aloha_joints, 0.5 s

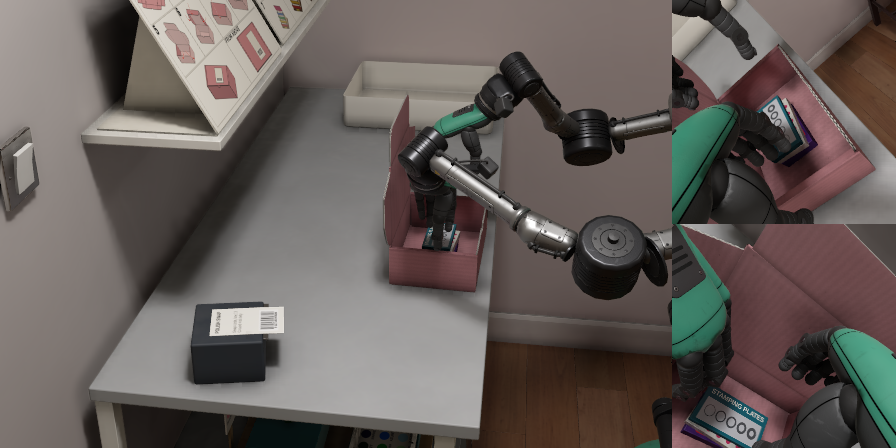R joints 78 14 -43 98 26 -106 48, 599 -38 975, 6 0 -100, 100 -4 6, 68, tips 15 5 124, 21 88 125, 3 89 125, -12 90 122, -27 91 108. L joints 90 26 -58 66 100 -89 -58, 600 76 912, -1 0 -100, 10 99 0, 56, tips 15 -12 124, 21 -82 126, 4 -83 125, -12 -83 122, -27 -85 109. Torso joints 163. Base. Camera 498 1596 1706, 17 -88 -45, -98 -18 -2
[1.566, 0.453, -1.020, 1.144, 1.744, -1.553, -1.016, 0.58, 0.015, -0.012, 0.124, 0.021, -0.082, 0.126, 0.004, -0.083, 0.125, -0.012, -0.083, 0.122, -0.027, -0.085, 0.109, 1.354, 0.249, -0.759, 1.717, 0.461, -1.857, 0.837, 0.71, 0.015, 0.005, 0.124, 0.021, 0.088, 0.125, 0.003, 0.089, 0.125, -0.012, 0.090, 0.122, -0.027, 0.091, 0.108, 0.163, 0.000, 0.000, 0.000]

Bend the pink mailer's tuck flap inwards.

[1.565, 0.454, -1.020, 1.145, 1.744, -1.553, -1.016, 0.58, 0.015, -0.011, 0.124, 0.021, -0.083, 0.126, 0.004, -0.083, 0.125, -0.012, -0.083, 0.122, -0.027, -0.085, 0.109, 1.700, 0.247, -0.818, 1.531, 0.719, -1.917, 0.853, 0.71, 0.015, 0.005, 0.125, 0.021, 0.089, 0.126, 0.004, 0.089, 0.126, -0.012, 0.090, 0.122, -0.027, 0.090, 0.109, 0.163, 0.000, 0.000, 0.000]
